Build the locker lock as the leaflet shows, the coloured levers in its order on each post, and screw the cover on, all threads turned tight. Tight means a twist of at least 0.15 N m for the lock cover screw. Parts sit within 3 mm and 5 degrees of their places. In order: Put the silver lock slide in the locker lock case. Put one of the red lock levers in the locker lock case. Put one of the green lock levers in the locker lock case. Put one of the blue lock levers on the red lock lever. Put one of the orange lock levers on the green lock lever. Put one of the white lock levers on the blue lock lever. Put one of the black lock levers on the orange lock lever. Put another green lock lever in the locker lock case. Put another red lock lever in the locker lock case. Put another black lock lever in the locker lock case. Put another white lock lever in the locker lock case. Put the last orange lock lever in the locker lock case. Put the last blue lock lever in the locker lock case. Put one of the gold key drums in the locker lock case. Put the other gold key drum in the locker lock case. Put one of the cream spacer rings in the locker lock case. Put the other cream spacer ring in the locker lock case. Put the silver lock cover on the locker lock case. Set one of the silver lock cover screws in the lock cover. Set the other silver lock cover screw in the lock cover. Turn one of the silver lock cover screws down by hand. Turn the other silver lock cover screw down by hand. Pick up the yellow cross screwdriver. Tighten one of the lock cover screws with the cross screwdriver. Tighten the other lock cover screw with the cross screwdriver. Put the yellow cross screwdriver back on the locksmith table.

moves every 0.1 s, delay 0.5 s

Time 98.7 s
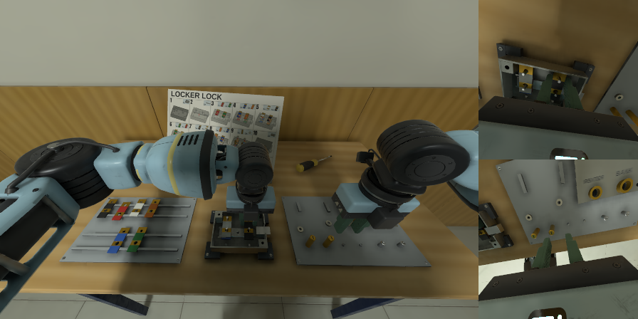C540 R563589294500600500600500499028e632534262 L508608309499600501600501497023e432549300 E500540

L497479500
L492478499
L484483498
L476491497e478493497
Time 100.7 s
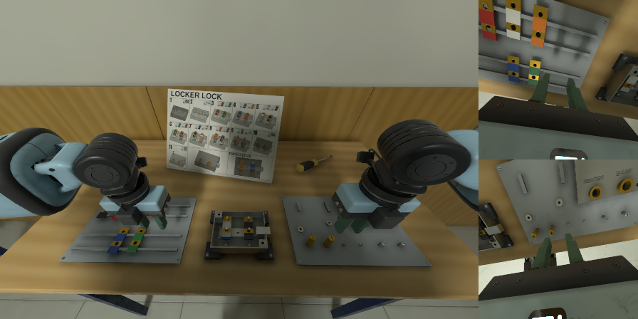C540 R563589294500600500600500499028e632533262 L446598301499600501600501498034e377544273 E500540

L499510500
hold
L500501500
hold
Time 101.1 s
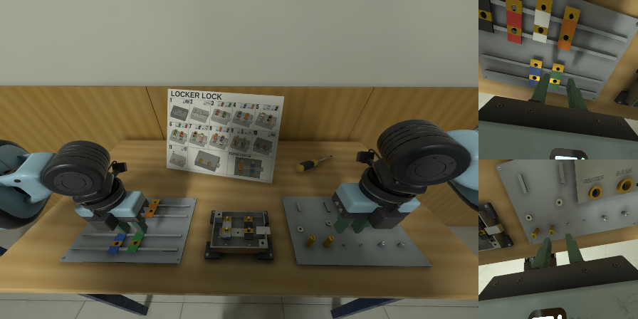C540 R563589294500600500600500499028e632533262 L436602300499600501600501498034e369545262 E500540

hold
hold
hold
L500504500
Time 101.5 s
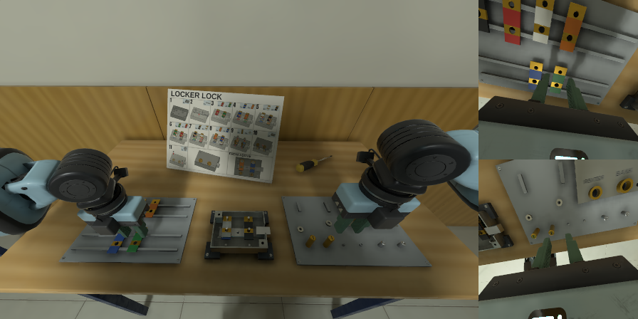C540 R563589294500600500600500499028e632533262 L435605300499600501600501498034e368547262 E500540

L500508499500500499500
L501509499
L500508499
hold
L500501500
L500501500500500500484
hold
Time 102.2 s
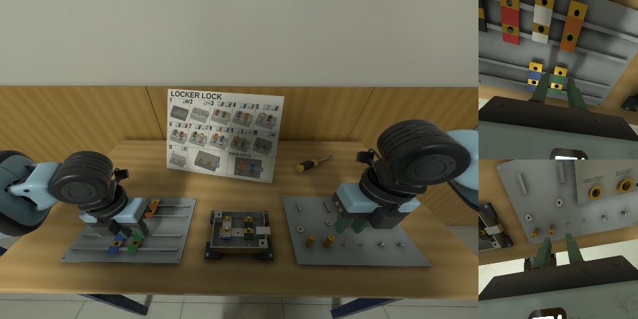C540 R562589294500600500600500499028e632533262 L435607300500600501600500498034e368548261 E500540

hold
hold
L500500500
L500491500500500500492
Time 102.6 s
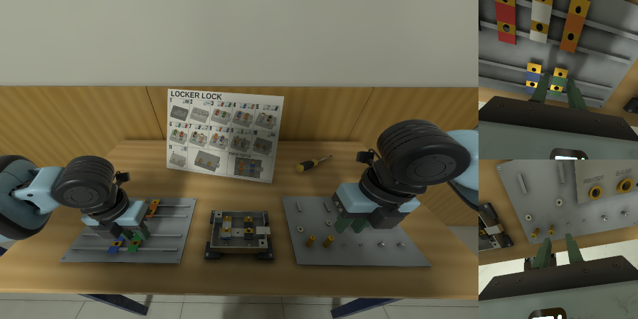C540 R562589294500600500600500499028e632533262 L435609299500600501600500498034e368549261 E500540

L501481500
L508475501500501501500
L517474502e512487517
L528483504e518489525
L537494505e526496532
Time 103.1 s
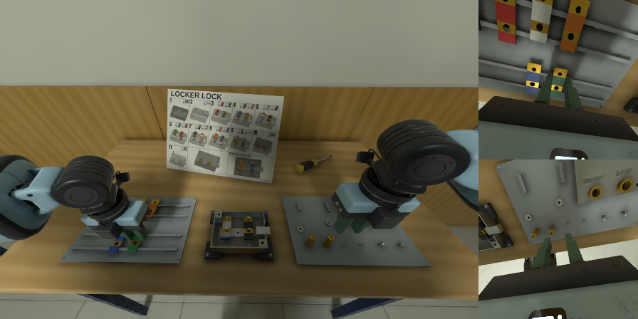C540 R563589294500600500600500499028e632533262 L435609299500600501600500498023e368548261 E500540

L544500506e532500536
L549500507e536497536
L551500507
L552500507500500499500
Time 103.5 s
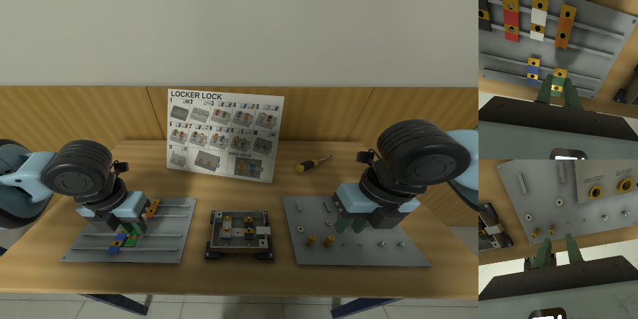C540 R563589294500600500600500499028e632533262 L439599300499600501600501497023e370545265 E500540

L551501507
L549501507
L544501506e542498519
L538501505
